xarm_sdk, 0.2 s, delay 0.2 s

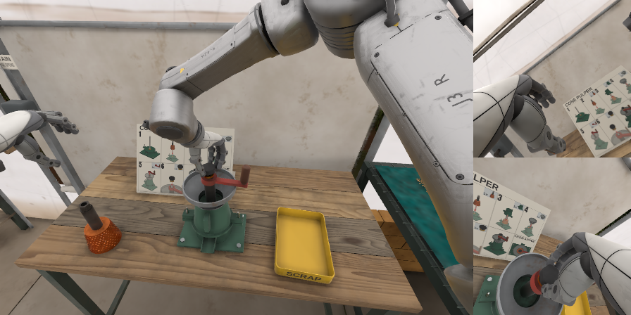R 631 1 1157, 0 0 -100, 77 -64 0, 33, tips 15 27 134, 25 75 135, 6 76 135, -11 71 131. L 630 337 1263, 54 -15 -83, -80 21 -56, 69, tips 12 -8 134, 25 -94 136, 6 -94 135, -11 -95 131. Base. Head -9 36. Camera 142 -8 1539, 80 -12 -58, -15 -99 0
right.set_servo_cartesian([631.0, 0.7, 1157.2, -179.8, 0.1, 50.4])
right.set_gripper_position(268)
right.move_thumb(14.7, 26.9, 133.6)
right.move_index(25.3, 75.3, 135.1)
right.move_middle(6.0, 76.4, 135.2)
right.move_ring(-11.1, 71.5, 131.4)
left.set_servo_cartesian([630.5, 337.4, 1262.8, -146.0, -0.2, -105.0])
left.set_gripper_position(566)
left.move_thumb(11.6, -8.4, 134.5)
left.move_index(25.2, -93.7, 135.5)
left.move_middle(6.4, -93.8, 135.5)
left.move_ring(-11.2, -94.6, 131.4)
base.move(0.0, 0.0, 0.0)
head.move(-8.7, 35.5)

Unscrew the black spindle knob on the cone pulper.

right.set_servo_cartesian([630.2, -1.2, 1156.4, -179.8, -0.1, 101.8])
right.set_gripper_position(148)
right.move_thumb(15.7, 56.0, 123.6)
right.move_index(23.3, 58.3, 130.1)
right.move_middle(6.0, 66.4, 132.2)
right.move_ring(-11.1, 71.4, 131.4)
left.set_servo_cartesian([630.8, 336.7, 1262.4, -146.1, -0.1, -104.9])
left.move_thumb(11.3, -8.6, 134.4)
left.move_index(25.3, -93.9, 135.5)
left.move_middle(6.4, -93.0, 135.3)
left.move_ring(-11.3, -95.0, 131.5)
base.move(-0.1, -0.1, 0.0)
